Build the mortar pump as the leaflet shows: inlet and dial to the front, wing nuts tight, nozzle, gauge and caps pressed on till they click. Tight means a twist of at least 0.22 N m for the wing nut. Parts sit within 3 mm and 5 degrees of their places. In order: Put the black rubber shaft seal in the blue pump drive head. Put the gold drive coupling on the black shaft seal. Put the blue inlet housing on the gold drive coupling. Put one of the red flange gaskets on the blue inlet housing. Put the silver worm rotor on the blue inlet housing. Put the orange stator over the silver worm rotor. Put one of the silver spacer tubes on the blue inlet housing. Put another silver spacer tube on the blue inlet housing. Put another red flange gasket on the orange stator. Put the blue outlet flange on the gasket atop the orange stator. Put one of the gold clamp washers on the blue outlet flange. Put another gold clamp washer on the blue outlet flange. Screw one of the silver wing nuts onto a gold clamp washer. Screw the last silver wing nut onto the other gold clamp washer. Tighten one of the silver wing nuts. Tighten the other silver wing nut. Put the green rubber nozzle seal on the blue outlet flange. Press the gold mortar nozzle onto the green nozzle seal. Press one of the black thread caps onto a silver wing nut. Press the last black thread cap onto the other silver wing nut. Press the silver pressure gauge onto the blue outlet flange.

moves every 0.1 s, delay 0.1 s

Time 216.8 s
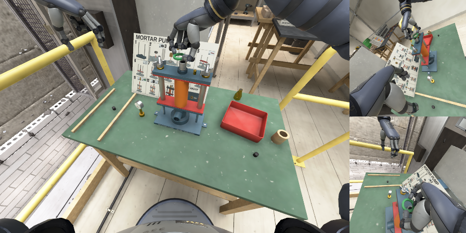C550 R507552349475595480436500577019t517523606i517571608m506544568r490541560l478540555e601532303 L433547360500600500406500466070t515496625i524411625m507411625r490460566l479461559e386534289

R502499502500499500500i501497499m500500499l501501499
Rt499503499l501500500
hold
R500501500m500500501
R499505499e502499498
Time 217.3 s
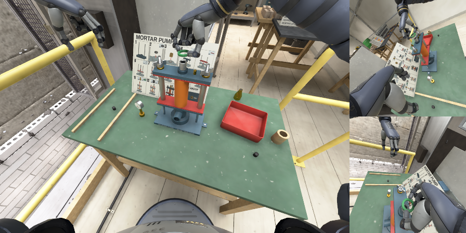C550 R509551351477595479434500575019t516524606i517571608m506544567r490542560l479540555e601533304 L433547360500600500406500466070t515496625i524411625m507411625r490460566l479461559e386534289

R499510498
R499510498
R500509499
R501505500
R501502500
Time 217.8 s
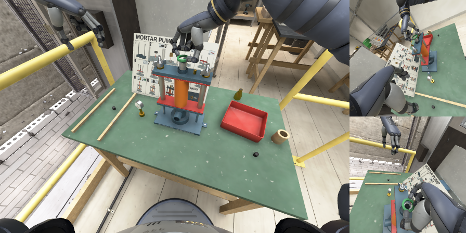C550 R509555350477595479434500575019t516524606i517571608m506544568r490542560l479540555e602534303 L433546360500600500406500466070t515496625i524411625m507411625r490460566l479461559e386534289

hold
R500500500
R499500501
R499501500
R499501499
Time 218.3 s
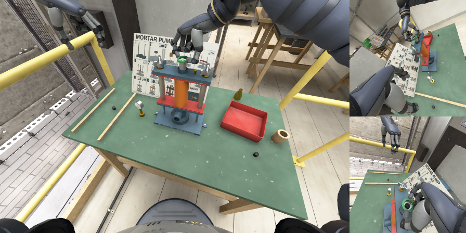C550 R509556351477595479434500575019t516524606i517571608m506544568r490542560l479540555e602534303 L433546360500600500406500466070t515496625i524411625m507411625r490460566l479461559e386534289

hold
R500500499t501502500
R501500499
R501501500
R500503500
R500507500
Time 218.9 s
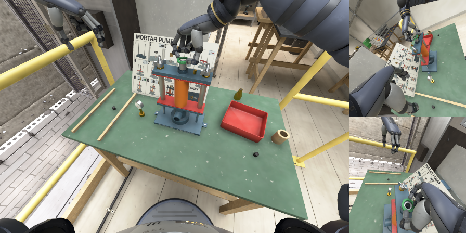C550 R509556350477595479434500575019t517523607i517570608m506544568r490542560l479540555e603535303 L433546360500600500406500466070t515496625i524411625m507411625r490460566l479461559e386534289

R500511500
R500512500
R500509500
R500504500
hold
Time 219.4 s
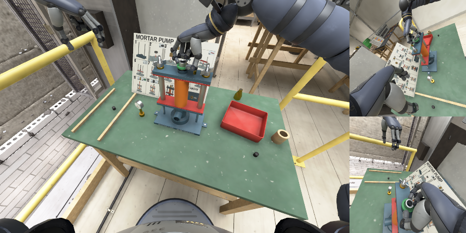C550 R509561350477595479434500575019t517523607i517570608m506544568r490542560l479540555e603537304 L433546360500600500406500466070t515496625i524411625m507411625r490460566l479461559e386534289

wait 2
Ri500498499
Rt500501500i500499500
R500499500t500499500i500501500
Rt500498500i500502500
R500497500t500497500i500503500
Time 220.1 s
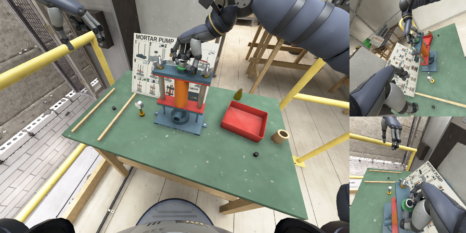C550 R509561350477595479434500575020t517523607i517571608m506544568r490542560l479540555e604537304 L433546360500600500406500466070t515496625i524411625m507411625r490460566l479461559e386534289

R500488499t499493501i499507500m500500502r500500502l500500502
R501478500t499494500m500500504r500498503
R508474503501500499500m500500505r500498503l500500503e498486497
R517475507502500498500r500499503
R528483513502500498500l500500502
